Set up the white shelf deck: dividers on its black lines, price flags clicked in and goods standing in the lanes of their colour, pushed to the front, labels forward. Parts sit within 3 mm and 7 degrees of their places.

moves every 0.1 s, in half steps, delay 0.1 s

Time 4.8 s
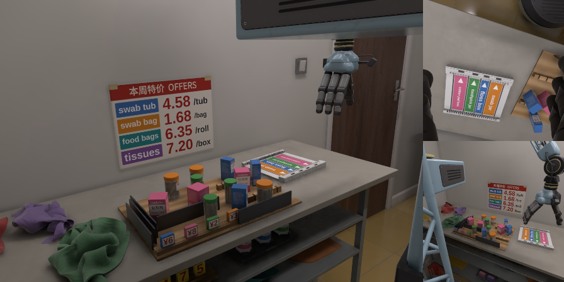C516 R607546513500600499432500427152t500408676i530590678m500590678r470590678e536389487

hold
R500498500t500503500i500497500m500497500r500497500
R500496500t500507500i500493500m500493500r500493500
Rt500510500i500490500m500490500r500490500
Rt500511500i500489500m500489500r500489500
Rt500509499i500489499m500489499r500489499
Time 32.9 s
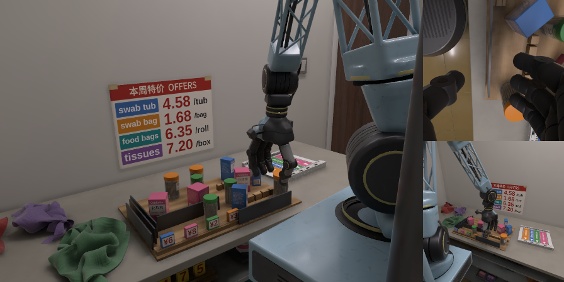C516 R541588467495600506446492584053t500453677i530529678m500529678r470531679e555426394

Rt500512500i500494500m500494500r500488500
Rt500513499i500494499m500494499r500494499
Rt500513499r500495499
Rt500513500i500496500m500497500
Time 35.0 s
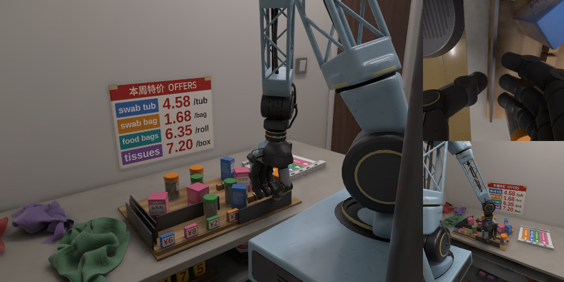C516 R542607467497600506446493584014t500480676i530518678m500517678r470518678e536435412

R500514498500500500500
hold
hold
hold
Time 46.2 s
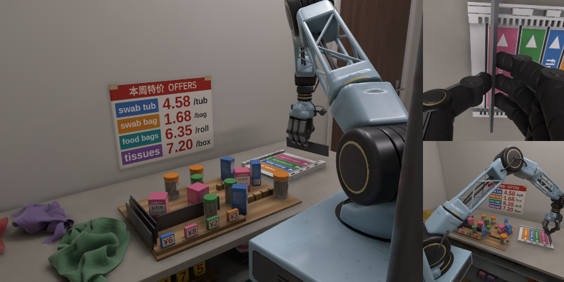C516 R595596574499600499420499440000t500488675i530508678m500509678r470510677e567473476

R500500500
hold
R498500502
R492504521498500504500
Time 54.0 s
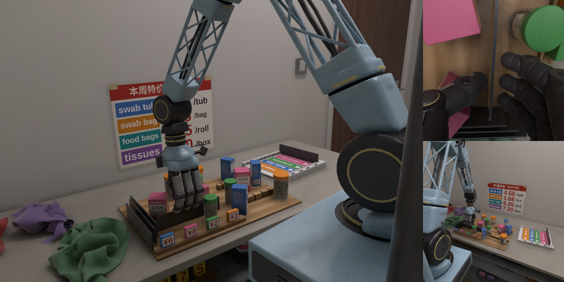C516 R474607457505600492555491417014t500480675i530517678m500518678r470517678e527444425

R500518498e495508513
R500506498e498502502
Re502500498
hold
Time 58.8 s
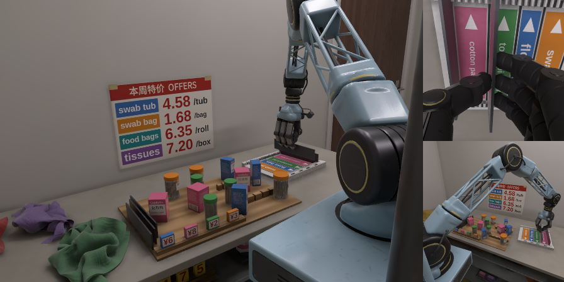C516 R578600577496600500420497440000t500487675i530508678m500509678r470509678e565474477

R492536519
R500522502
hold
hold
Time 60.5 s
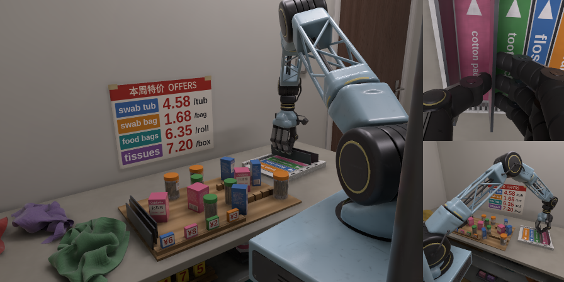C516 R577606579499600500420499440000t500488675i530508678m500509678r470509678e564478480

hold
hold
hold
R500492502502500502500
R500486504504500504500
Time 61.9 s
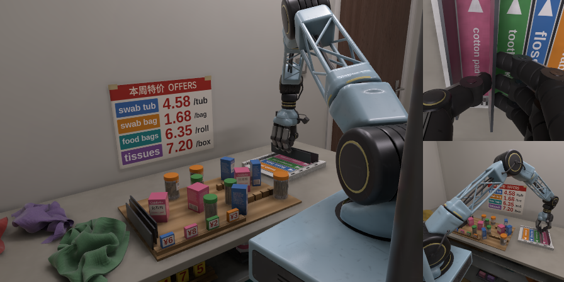C516 R577605579497600502420499440000t500488675i530508678m500509678r470509678e565477479

R502508496
R504506496
R502506500498500500500t500521489r500487494
R500508500496502498500
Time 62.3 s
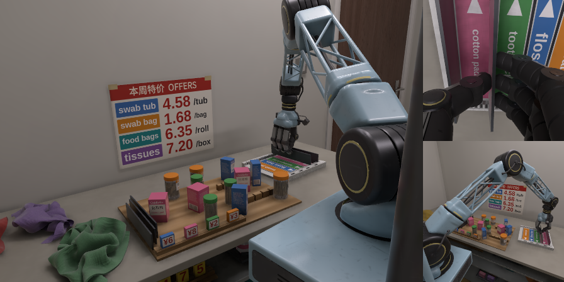C516 R577606579497600502420499440000t500488675i530508677m500509678r470509678e565477480

R500508500
R498508498498500498500
R500510500
R500514500498500498500
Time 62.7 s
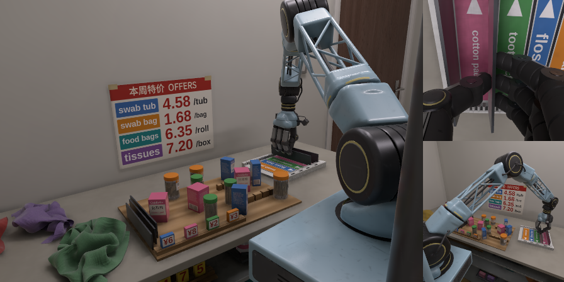C516 R578607579498600500420499440000t500488675i530508678m500509678r470509678e564479481

R498518500
R500500500
hold
hold
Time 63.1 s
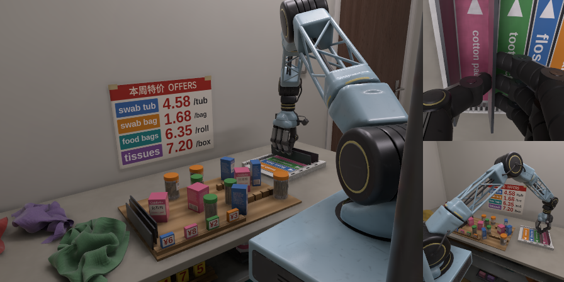C516 R578607579498600500420499440000t500488675i530508678m500509678r470509678e564479481

hold
hold
hold
R501488492
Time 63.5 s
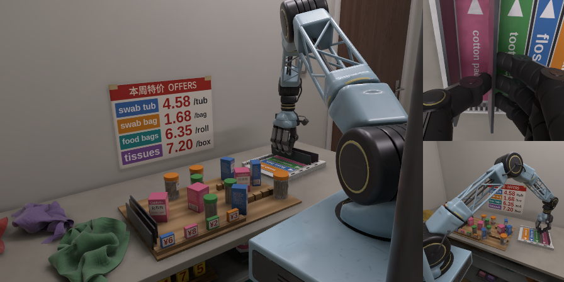C516 R578607579498600500420499440000t500488675i530508678m500509678r470509678e564479481

R504474483
R511468471
R517468458
R524472449496502498500
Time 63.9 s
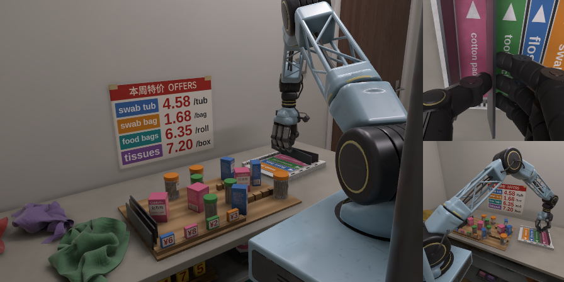C516 R578601575498600501420499439000t500488675i530508678m500509678r470509677e565472476

R528476446
R529480450
R526486459
R521498469
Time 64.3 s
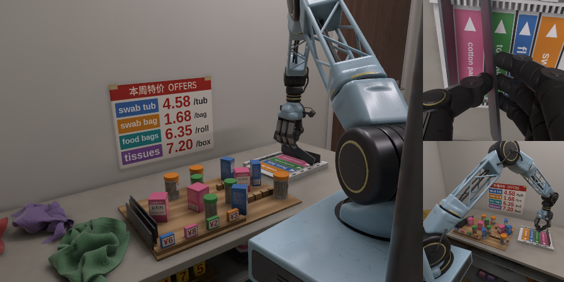C516 R581595567498600501420499440000t500489674i530509678m500510678r470510678e566464469

hold
R511512491
R509510493
hold
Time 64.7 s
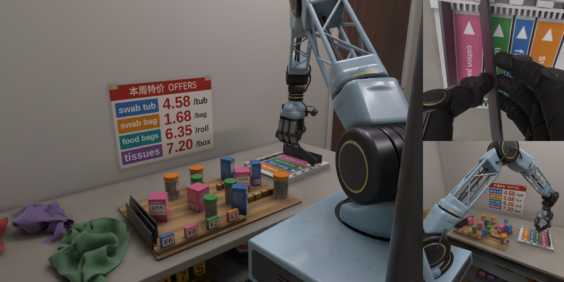C516 R582594566498600500420499440000t500489674i530509678m500510678r470510678e567464469

hold
hold
hold
hold
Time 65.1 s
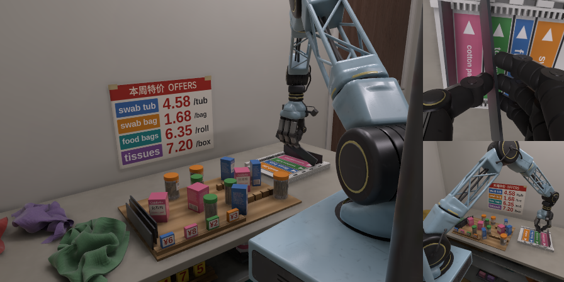C516 R582594565498600500420499440000t500489674i530509678m500510678r470510678e567464469

hold
hold
R506506495
hold
hold
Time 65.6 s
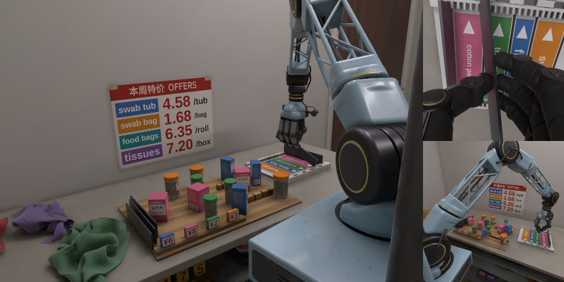C516 R582595565498600500420499440000t500489674i530509678m500510678r470510678e567464469

hold
R506502495
R512488484
R523478471498502498500
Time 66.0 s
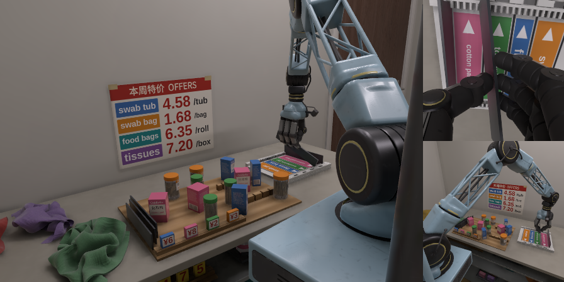C516 R583595565499600499420499440000t500489674i530509678m500510678r470510678e567463468

R540484449498504498500e507470471
R553500434498506498500e511470471
R548524440
R536538460496504498500
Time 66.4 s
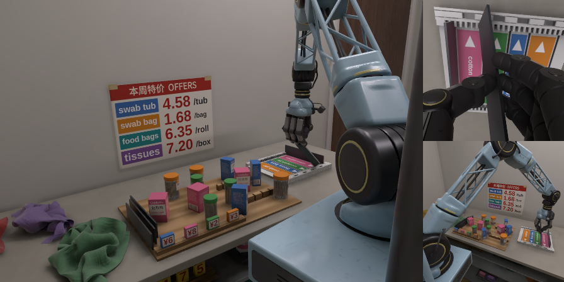C516 R589590555499600500419499442000t500495671i530507678m500514680r470508677e569456462

R522536481t500511496m500481492
hold
hold
hold
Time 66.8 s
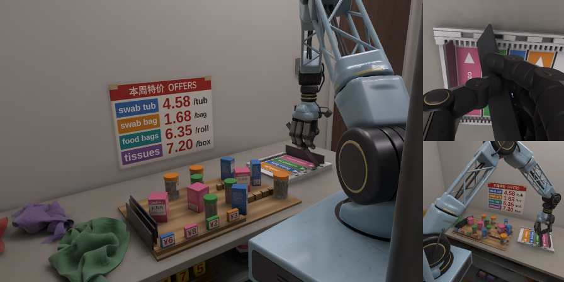C516 R592593552499600499418499443000t500498669i530496672m500517681r470509677e569456462

hold
hold
hold
hold
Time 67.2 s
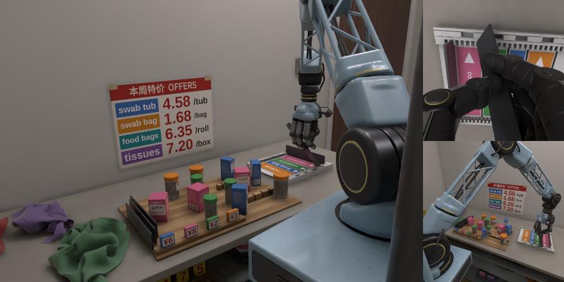C516 R592593552500600499418499443000t500498669i530496672m500517681r470509678e569456462

hold
hold
hold
R502500504
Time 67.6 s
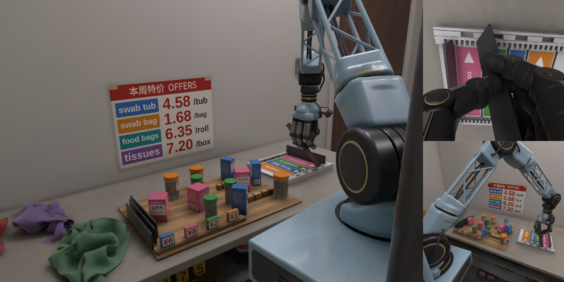C516 R592594552500600499418499443000t500498669i530496672m500517681r470509678e569456462

R495488513
R484490532500502502500
R473498545500504502500t500510495i500501500r500490495
R478514537
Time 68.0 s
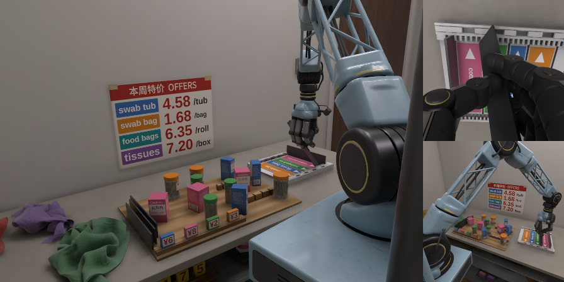C516 R590592556499600499417499444000t500498670i530496672m500518681r470508677e568459464

R488524519
R496516504
hold
hold
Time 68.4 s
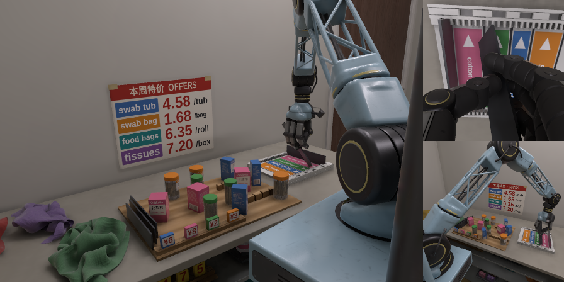C516 R588595560499600498417498445000t500498670i530497672m500518681r470508677e568462467

R494506519499502506500
R487514542497504510500
R479526563496506517500e520556550
R475534567496508519500e523568558
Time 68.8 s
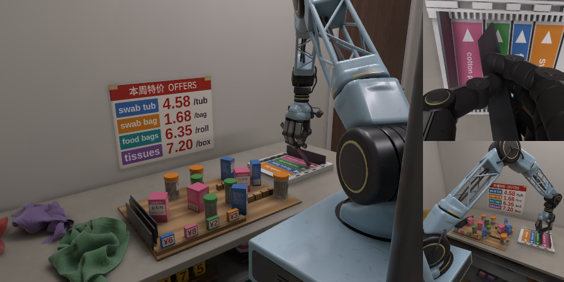C516 R586597565495600496416494446000t500498670i530497672m500518681r470510678e570468473

R483542546498506514500i500500501r500486494
R492544521r500483493
R496530502r500481491
R500520498502500504500t500508497i500504503r500479490
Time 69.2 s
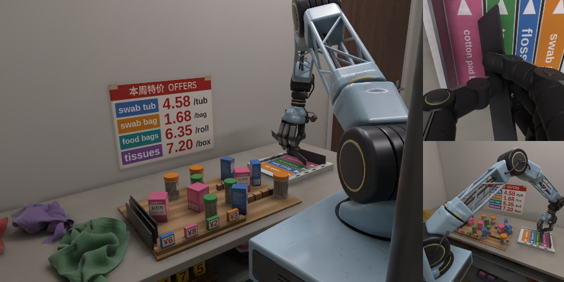C516 R582603574488599494415487449000t500499669i530494671m500517680r470514681e572477480

hold
hold
hold
R500514496
R501516494i500507503r500478489
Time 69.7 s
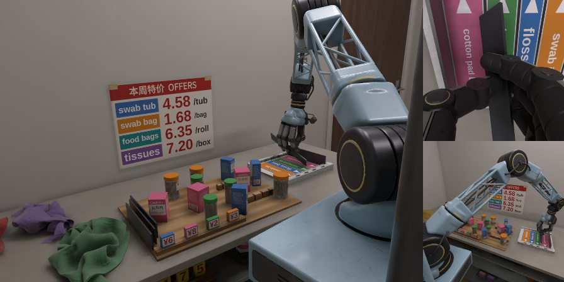C516 R583604574488599494415487449000t500499669i530493671m500517681r470514681e572477480

R501518494
R502518496500502502500
R500516496
R500518498500500502500
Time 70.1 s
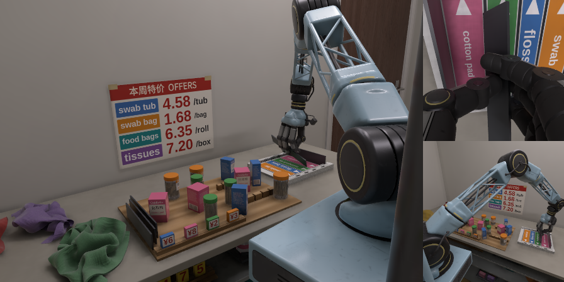C516 R583605573489599493415487450000t500499669i530494671m500518681r470513680e572478480

R500518498500500502500
R500520498500500502500i500508505
R498520500500500502500
R498520500
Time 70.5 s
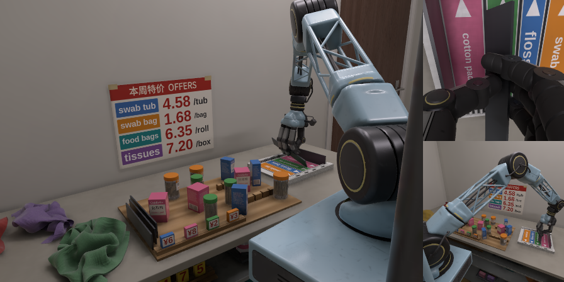C516 R583607573490599491415486450000t500498670i530495672m500518681r470513680e571480482

R498520500
hold
hold
R500500500500500500500
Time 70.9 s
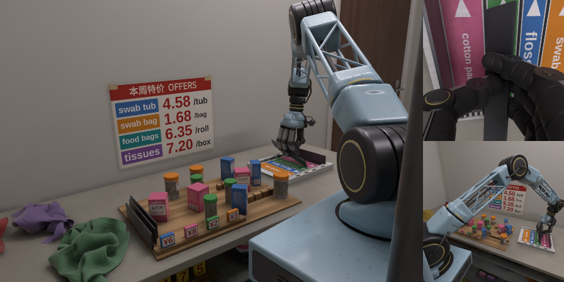C516 R583608574490599489415486450000t500498670i530495672m500518681r470513680e571481483

hold
hold
Ri500505502
hold
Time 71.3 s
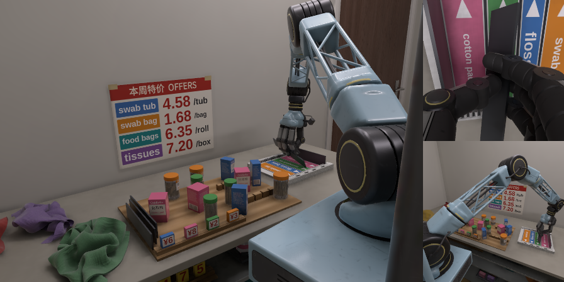C516 R583607574492599488414487450000t500498670i530496673m500518681r470511679e570482483

hold
R500500500500500500500
hold
hold
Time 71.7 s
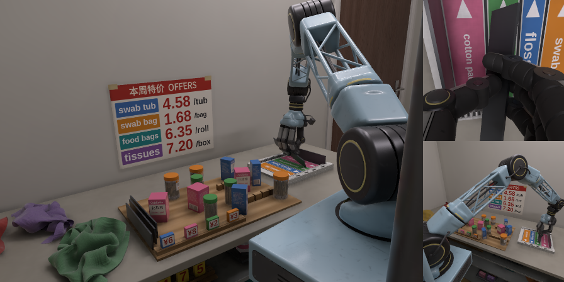C516 R583606574492599487414487450000t500498670i530496673m500518681r470509679e570482483

hold
hold
hold
R500500500500500500500
hold
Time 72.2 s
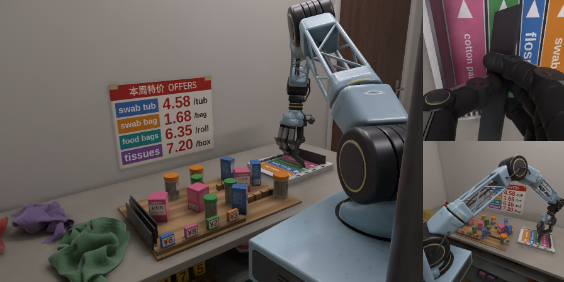C516 R583606574492599487414487450000t500498670i530496673m500518681r470509679e570482483

hold
hold
Ri500503502m500482494r500485492
Rt500504498i500501501m500492497r500493497
Rt500499500i500501500m500501500r500501500
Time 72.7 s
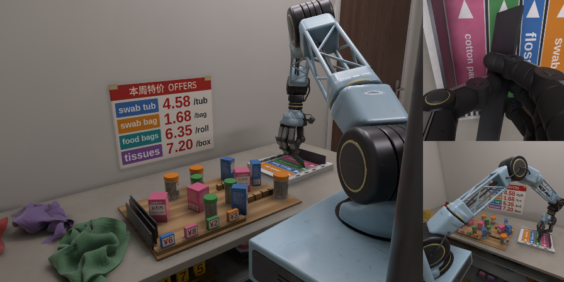C516 R583606574493599487414487450000t500498670i530497673m500518681r470509678e570482483

hold
hold
Rt500498500i500502500m500500499r500500499
Rt500497500i500503500m500501499r500501499
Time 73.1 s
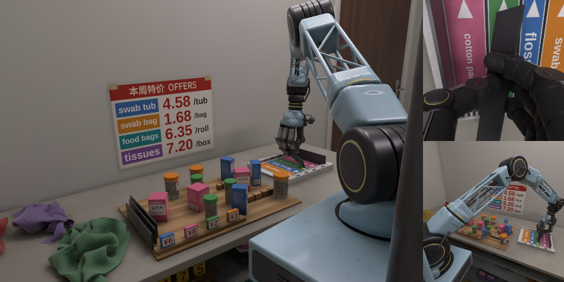C516 R583606574492599487414487450000t500497670i530497673m500520681r470511679e570482483

Rt500491502i500509502m500504499r500506499
Rt500486505i500517504m500501498r500507500
Rt500487505i500517504m500498497r500505500
Rt500491504i500511503m500496498
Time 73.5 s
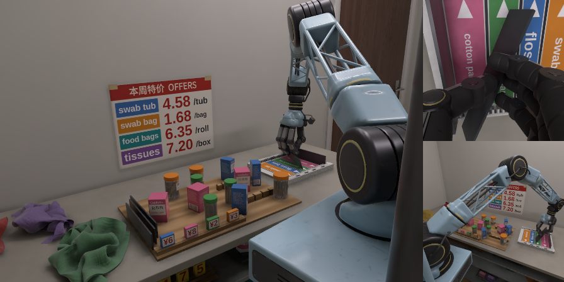C516 R583606574492599487414487450011t500488673i530508675m500522680r470516678e570482483

Rt500496502i500507502m500495498
Rt500498501i500507503m500493498
Ri500508503m500492498
Ri500509504m500491498
Ri500507503m500494498r500499500
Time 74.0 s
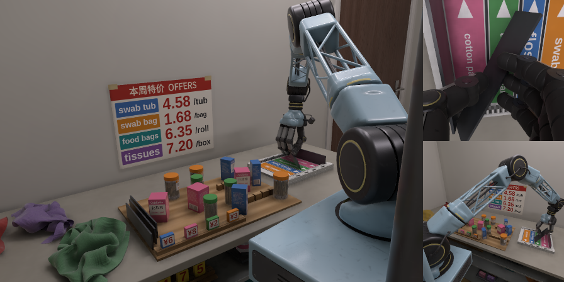C516 R583606574492599487415487450018t500482675i530513676m500523679r470517678e570482483

Rt500503500i500501502m500496498r500496500
Rt500504501i500498502m500497499r500495500
Rm500497499r500495500
Rt500504500i500497501m500497499r500495500
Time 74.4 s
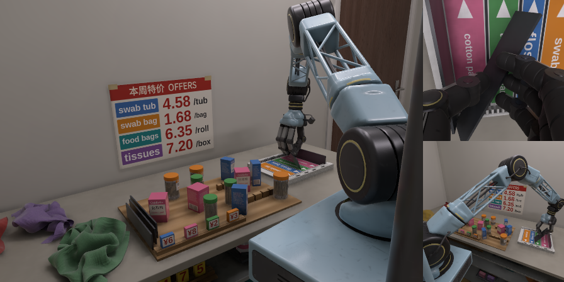C516 R583606574492599487415487450015t500484676i530510678m500523679r470513678e570482483

Rt500505500i500497500r500495500
Rt500506500i500497500r500495500
Rt500503499i500499500m500496499r500499499
Rt500509495i500496498m500492497r500496497
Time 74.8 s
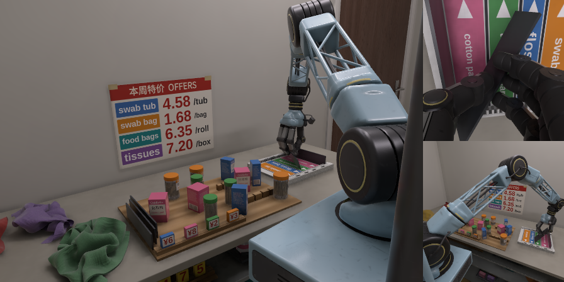C516 R583606574492599487414487450009t500490676i530506678m500522679r470508678e570482483

Rt500515491i500493496m500488496r500493496
Rt500519489i500491495m500487495r500491495
Rt500516491m500488496r500493497
Rm500487496r500492497
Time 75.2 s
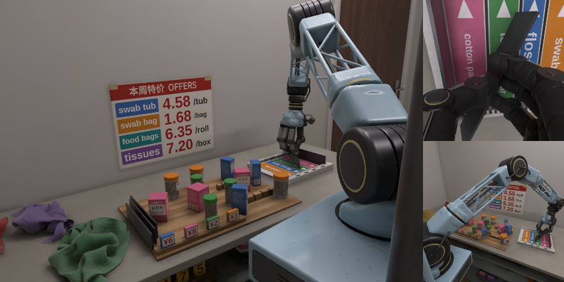C516 R583606574492599487414487450001t500495672i530498673m500519678r470505675e570482483

Rt500514493i500498500
R500496496m500486495
R499494492
R504484479504498500500i500499500m500485495r500492497
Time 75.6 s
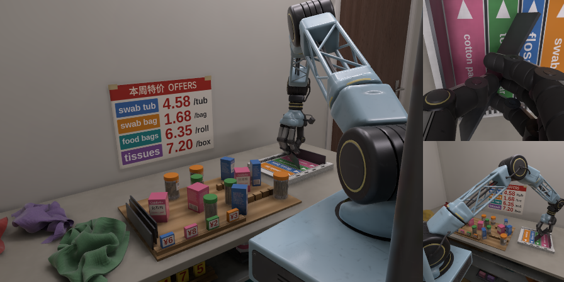C516 R583606573492599487414487450001t500495673i530497673m500519678r470504676e570481482

R510476465506496499500
R517468454508494499500
R519468454508494499500
R517470458508494499500
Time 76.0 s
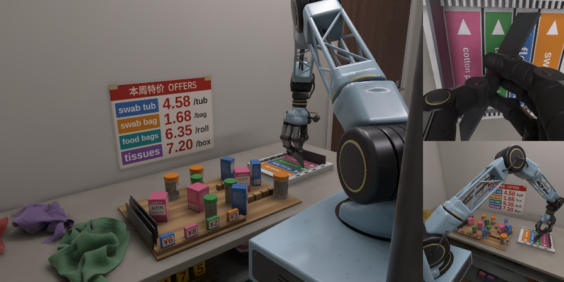C516 R586600565493599492416490446001t500495673i530496673m500519678r470504676e571470474

R516474462508494499500
R509482473i500499500r500491496
hold
hold
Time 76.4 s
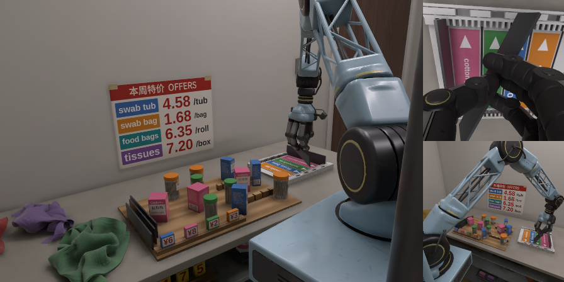C516 R588597559493600496418492444001t500495673i530496673m500519678r470504676e572463468

hold
R503502508496490502500
R502506516491480505500
R505510524487474506500
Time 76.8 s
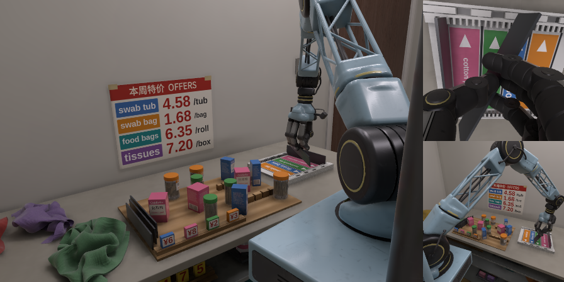C516 R588597561492599492422489438001t500495673i530495673m500519678r470504676e574466471

R503510524487470508500
R501510524487468510500
R503512526487470512500e521556542
R503512526487470512500
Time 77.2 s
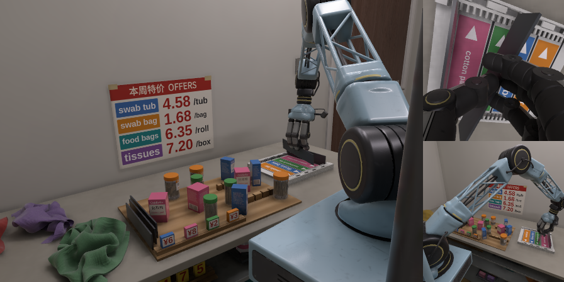C516 R589599566489597480439477424001t500495673i530495673m500519678r470504676e578476479

R503512522487472512500
R502516518491478509500
R501520512495486507500
R500514504t500514493m500484494r500490495
